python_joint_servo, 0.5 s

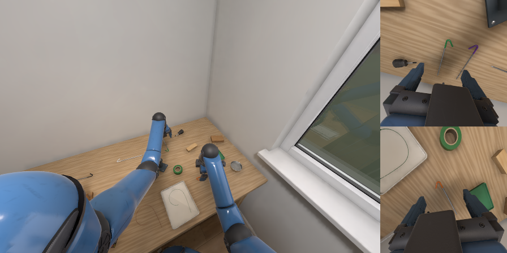R joints -33 26 95 3 -109 -75, 515 81 880, 13 15 -98, 93 32 17, 94. L joints 17 42 66 -3 -96 -150, 684 406 883, 19 11 -98, -73 68 -7, 94. Torso joints 616. Base. Head 17 40. Camera 112 25 1552, 73 23 -64, 30 -96 0
right.servo_j([-0.577, 0.450, 1.652, 0.055, -1.910, -1.310])
right.gripper.move(0.094)
left.servo_j([0.289, 0.739, 1.149, -0.047, -1.671, -2.617])
left.gripper.move(0.094)
torso.move(0.616)
base.move(0.000, 0.000, 0.000)
head.move(0.300, 0.699)

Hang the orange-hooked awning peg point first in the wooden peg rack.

right.servo_j([-0.620, 0.452, 1.568, 0.000, -1.873, -1.546])
right.gripper.move(0.050)
left.servo_j([0.279, 0.777, 1.002, -0.005, -1.773, -2.661])
left.gripper.move(0.050)
